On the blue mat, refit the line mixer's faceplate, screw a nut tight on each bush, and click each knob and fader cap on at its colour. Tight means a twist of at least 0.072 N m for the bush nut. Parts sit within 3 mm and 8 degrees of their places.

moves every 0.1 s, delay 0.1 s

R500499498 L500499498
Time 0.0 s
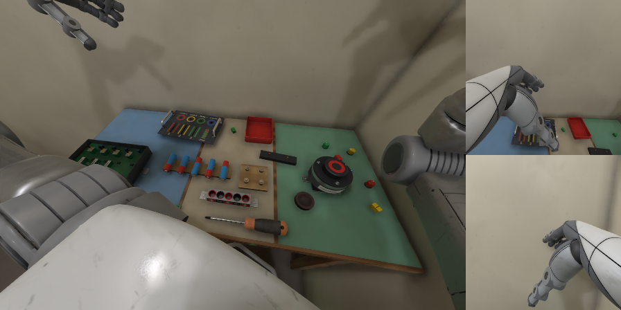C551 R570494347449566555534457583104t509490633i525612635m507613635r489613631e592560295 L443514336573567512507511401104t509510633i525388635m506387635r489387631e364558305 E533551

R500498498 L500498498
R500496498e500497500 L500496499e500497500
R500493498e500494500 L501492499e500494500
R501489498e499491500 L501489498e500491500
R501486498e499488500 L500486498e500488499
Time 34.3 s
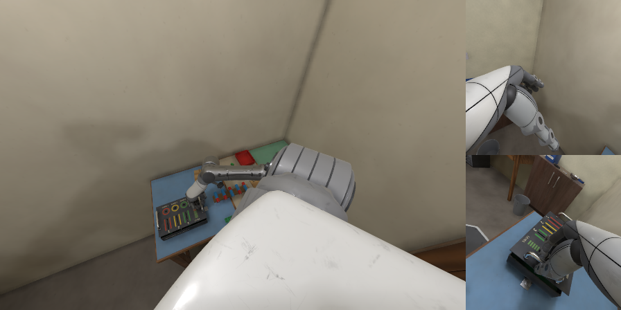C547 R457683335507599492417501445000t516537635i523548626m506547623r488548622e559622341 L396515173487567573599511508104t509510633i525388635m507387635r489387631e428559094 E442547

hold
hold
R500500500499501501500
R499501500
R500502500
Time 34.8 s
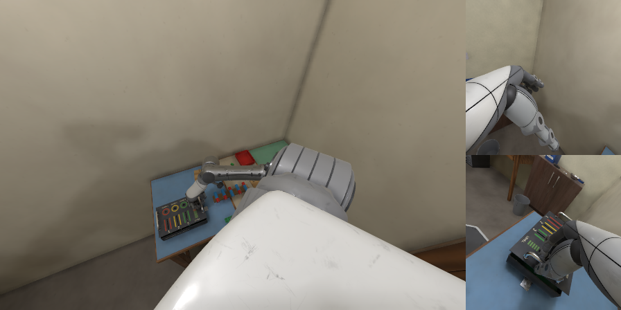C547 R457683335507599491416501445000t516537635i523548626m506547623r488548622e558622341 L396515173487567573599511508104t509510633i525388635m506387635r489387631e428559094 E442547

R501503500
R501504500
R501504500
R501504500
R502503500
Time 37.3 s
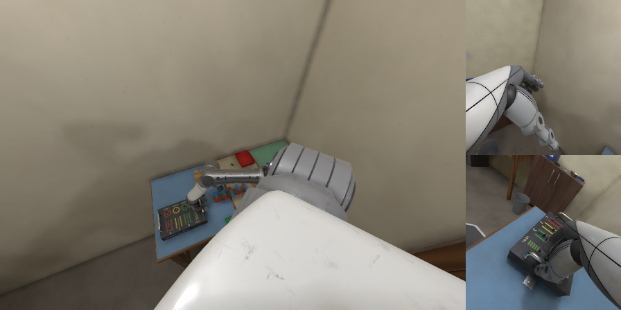C547 R457690335506599491416500446000t516536634i523547625m505546622r488547622e557624339 L396515173487567573599511508104t509510633i525388635m507387635r489387631e428559094 E442547

Rt501509499m499491491
Rt499496500i501503503m500505505r500506505
Rt498487499i502511506m500510507r500511506
Rt498488499i501512506m499511507r501511506
R501500500500500500500t498484499i501512505m499511506r501511504
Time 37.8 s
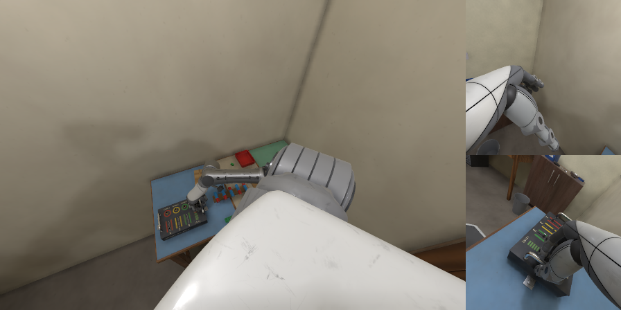C547 R457690335506599491416500446002t516533634i524551628m505550626r488553626e557624339 L396515173487567573599511508104t509510633i525388635m507387635r489387631e428559094 E442547

Rt499491500i501512504m500512506r500511503
Rt499496500i501510503m501512505r500510502
Rt500500501m502510504
Rt500502501m503512505r500503501
Rm504512504
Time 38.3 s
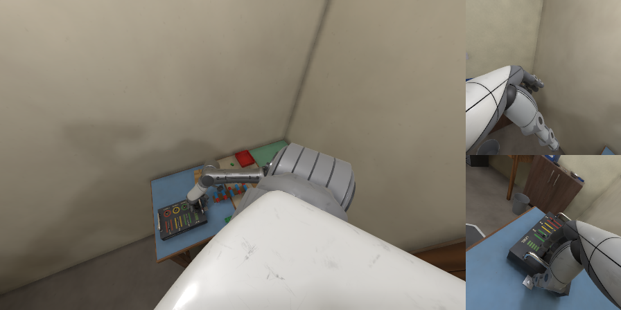C547 R457690335506599491416500446032t513519634i526569635m506565633r489569631e557624339 L396515173487567573599511508104t509510633i525388635m507387635r489387631e428559094 E442547

Rm503512504
Rm501513504
Rm498511504
Rm497510503
R501502499t501504500i499500501m499500501r500499500
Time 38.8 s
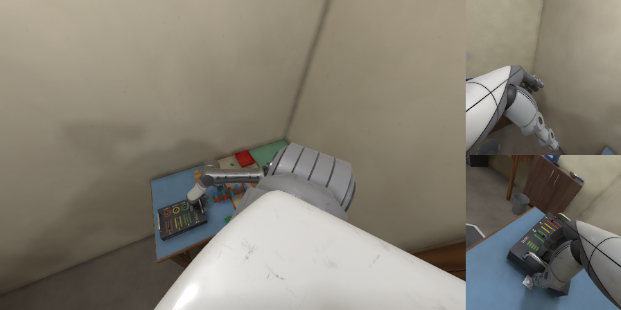C547 R456690335506599491416500446033t514520634i526569635m507571635r489570631e557624340 L396515173487567573599511508104t509510633i525388635m507387635r489387631e428559094 E442547

R501500499t501508500i499499501m500498501
R501495500t501508500m500498500
R502487500t501507500
R502478500t500503500
R502472500t500505499i500498499m500498500
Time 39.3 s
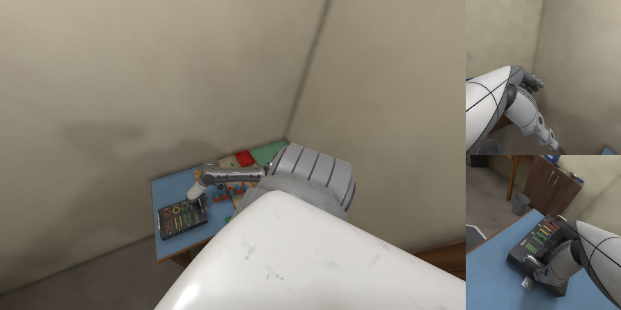C547 R457686335506599491416500446023t515530634i525568636m506569635r489569631e558623340 L396515173487567573599511508104t509510633i525388635m507387635r489387631e428559094 E442547

R501469500t500502500i500500499m501500500
R500478500t500502500i500501500
R501491500m500501500
hold
hold
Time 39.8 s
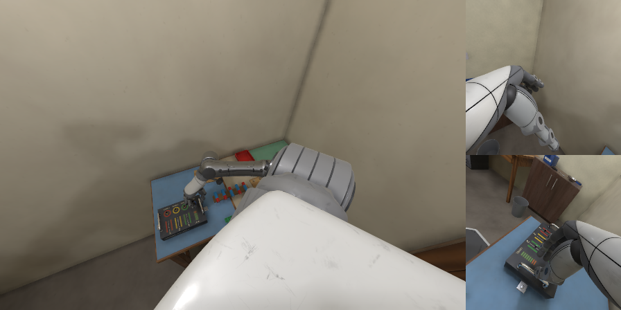C547 R457675335506599491416500446020t516532634i525569636m507569635r489569631e559619344 L396515173487567573599511508104t509510633i525388635m507387635r489387631e428559094 E442547

hold
Rt500497501i500504501m500498499
Rt497486502i498517503m499486488r500493496
Rt495472502i497532502m499478469r499478477
Rt495468499i493535497m500483459r500473454
Rt496472496i494524495m501494466r500485452
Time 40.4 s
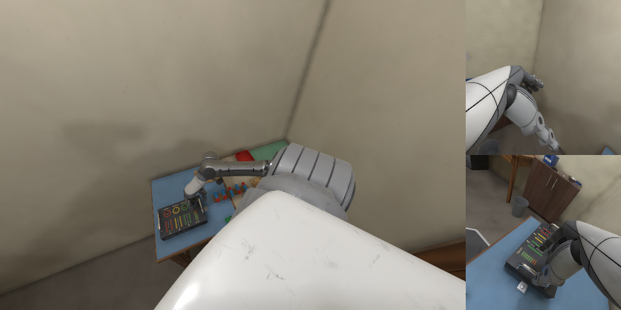C547 R457675335506599491416500446044t512512637i522595639m505549611r488551615e559619344 L396515173487567573599511508104t509510633i525388635m507387635r489387631e428559094 E442547

Ri495511496m501500478r501497470
Rm501500489r501500489
Rr501501494
R502500501500501500500t501503501i500503500m500500498r500501496
R516503510500506500500t501507501i500499500
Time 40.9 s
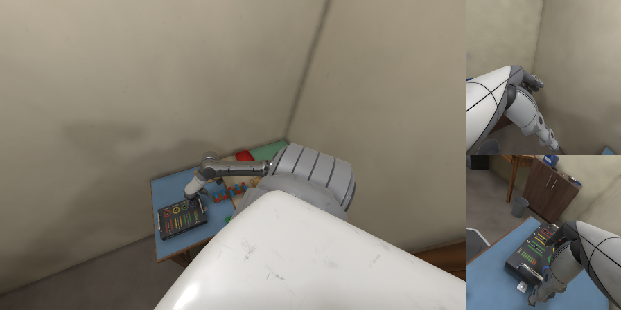C547 R457675335506599491416500446070t509490633i516607636m507547581r490543573e559619344 L396515173487567573599511508104t509510633i525388635m507387635r489387631e428559094 E442547

R534507521501513501500t502510501i500494500e536493484
R544508526501517501500t502511500i500491500e545491478
R546508527502518501500t502510499i500490499
R542506526502518500500t502510496i500490497
R539504524502519500500t502510493i500490494
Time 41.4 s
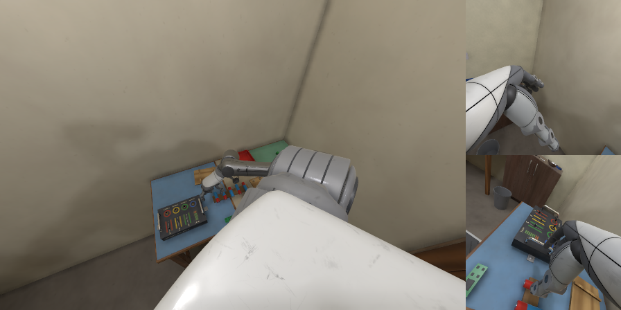C547 R475679347503600491405500470049t511506633i516596635m507547580r489543572e576615336 L396515173486567573599511508104t509510633i525388635m507387635r489387631e428559094 E442547

R536502523502519500500t503510490i500491491
R535501522502518500500t502509492i500491491e526495473
R535500522502518500500t502509495i500491494e522496473
R536500522502518499500t502508499i501490498e519497473
R536500521502518499500
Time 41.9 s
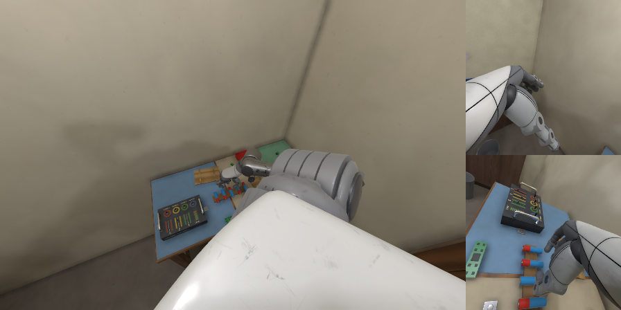C547 R495680360499600493400500505025t515522622i517580623m507547580r489543572e592611323 L396515173487567573599511508104t509510633i525388635m507387635r489387631e428559094 E442547

R535501521502518499500i501495500
R535505522502518500500t500503500i500496500
R535509523502518499500t501504500
R536516523502518499500t500500499i500499500
R537522523502518499500t500505499i501495499m500500499r500500499
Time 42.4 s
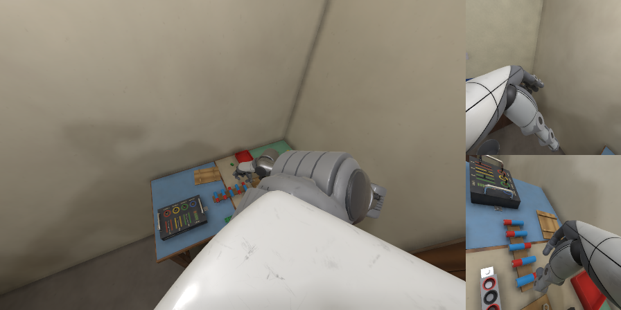C547 R514682372499600496408500538015t516528623i518572624m507547580r489543572e599610310 L396515173486567573599511508104t509510633i525388635m507387635r489387631e428559094 E442547

R536524522502517499500t500501500i500499500m500500501
R533524521502516499500t500504500i500497499m500500499e490516482
R523518515502511499500t500500501i500501500m500500501
R511509508501506499500r500500501
R503504503t500499500
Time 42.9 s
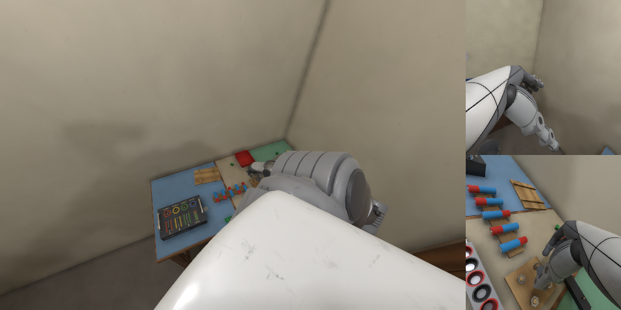C547 R530693383499600499421500561012t516531623i518570623m507547580r489543571e597616300 L396515173486567573599511508104t509510633i525388635m507387635r489387631e428559094 E442547

hold
hold
hold
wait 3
R499500501
hold
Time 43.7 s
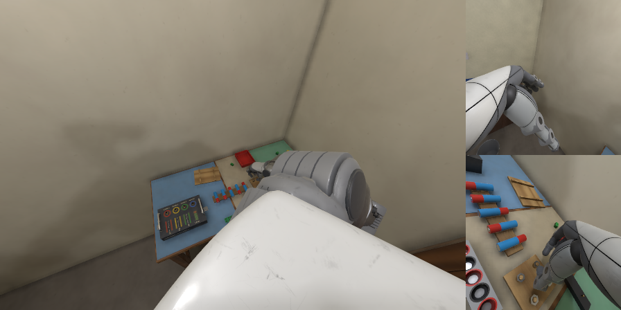C547 R530694383499600499422500562013t516530622i518571623m507547581r489543572e596617300 L396515173486567573599511508104t509510633i525388635m507387635r489387631e428559094 E442547

hold
hold
R501506501500498500500
R501512501501497500500
R500513501501498500500
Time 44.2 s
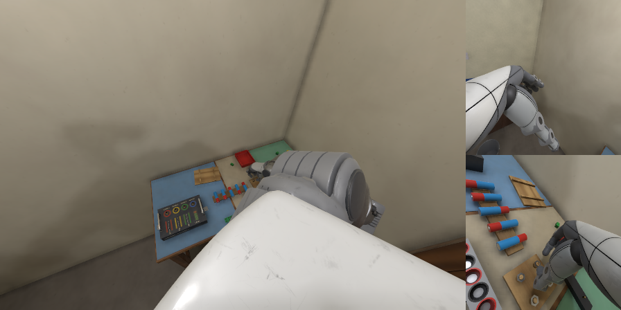C547 R530696384500600500421500561013t516530622i518571623m507547581r489543572e596617301 L396515173486567573599511508104t509510633i525388635m506387635r489387631e428559094 E442547

R500511500
R500509500500499500500
R500507500
R500504500
hold
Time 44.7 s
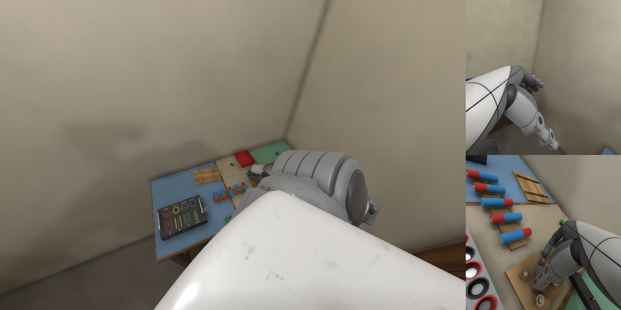C547 R530701384500600500419500559013t516530622i518571623m507547581r489543572e595618302 L396515173486567573599511508104t509510633i525388635m507387635r489387631e428559094 E442547

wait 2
Rt501504500i500497500
Rt501505500i500496500
Rt501505500i500496500
Rt501505500i500495500
Rt501505500
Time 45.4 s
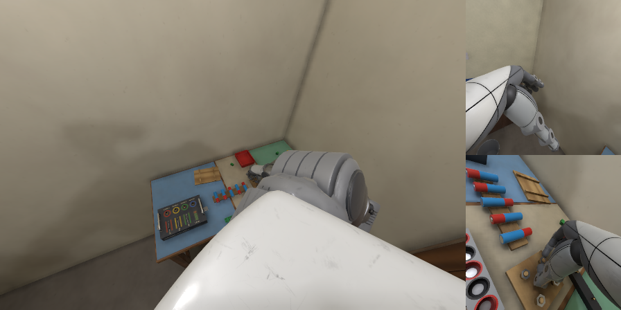C547 R530701384500600500419500559006t517535622i518568623m507547580r489543572e595618302 L396515173486567573599511508104t509510633i525388635m506387635r489387631e428559094 E442547

Rt501505500i501495500
Rt500501500i500499500
Rt500503498i500497498m500500499r500500499
Rt501506498i501494497m500500496r500500497
Rt500507498i501493497
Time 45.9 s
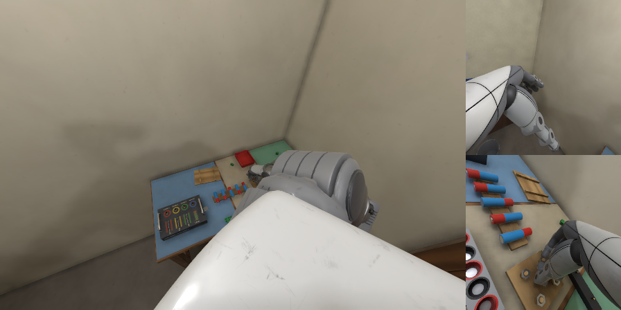C547 R530701384500600500419500559002t518538622i518565623m507547580r489543571e595618302 L396515173486567573599511508104t509510633i525388635m507387635r489387631e428559094 E442547

Rt500506498m500500496r500500497
R500498500t500507498m500500497r500500497
R500495500t500507498m500500497r500500497
R501492500t500506498m500500497r500500497
R501489500
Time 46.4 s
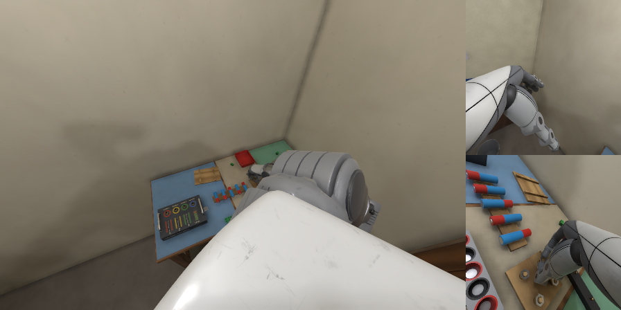C547 R530700383500600500419500559001t518539622i519564623m507547574r489543566e595618302 L396515173486567573599511508104t509510633i525388635m507387635r489387631e428559094 E442547

R500486501t500506498m500500497r500501497
R500485501
R500484500t500506498m500500497r500501497
R501487500
R500493500t500506498m500501498r500501498
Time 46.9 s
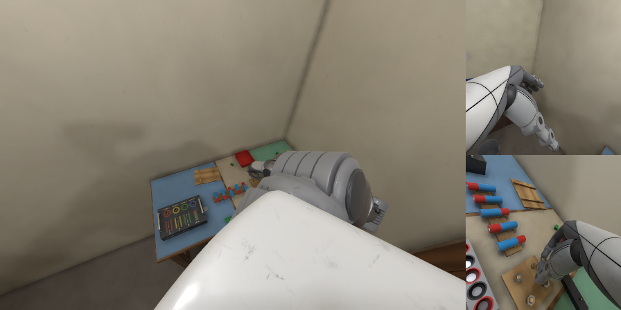C547 R530692383500600500419500559001t518539622i519564623m507547569r489545562e598615302 L396515173486567573599511508104t509510633i525388635m507387635r489387631e428559094 E442547

hold
hold
Rt500506498m500501499r500501500
R493492497
R479477490500501500500
R469469485
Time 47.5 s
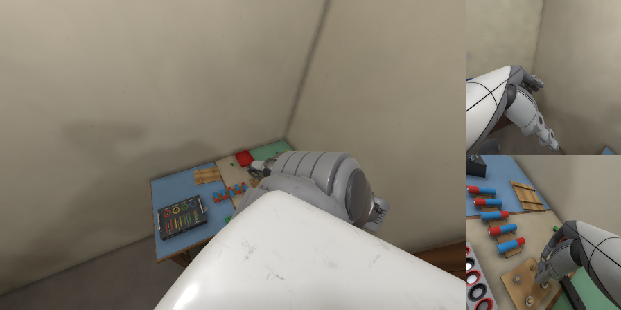C547 R529690383500600500419500559001t518539622i519564623m507549567r489546560e598614301 L396515173486567573599511508104t509510633i525388635m507387635r489387631e428559094 E442547

R464470483500501500500e487515491
R461478481
R458487480499501500500
R455494479
R454498479500501500500
